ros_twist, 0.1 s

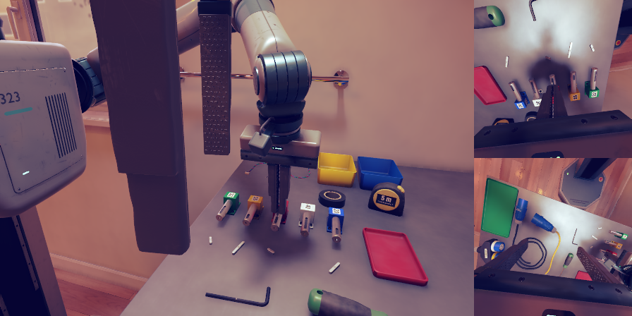R 511 -293 266, 0 0 -100, 0 100 0, 128. L 587 16 62, 5 25 -97, -98 20 0, 4. Camera 560 -470 345, -11 93 -36, 99 12 1

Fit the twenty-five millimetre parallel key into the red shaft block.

right_twist: {linear: {x: 0.000, y: 0.000, z: 0.000}, angular: {x: 0.00, y: 0.00, z: 0.00}}
right_gripper: {position: 0.128}
left_twist: {linear: {x: -0.001, y: 0.003, z: -0.005}, angular: {x: 0.00, y: 0.00, z: 0.00}}
left_gripper: {position: 0.000}
